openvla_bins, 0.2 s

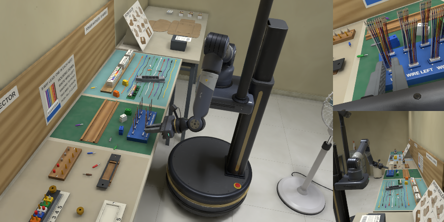R -82 82 1338, -95 12 29, 17 -57 81, 13. Base. Camera 922, 8 -81 -59

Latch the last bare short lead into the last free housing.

123 129 129 128 128 128 0 128 128 128
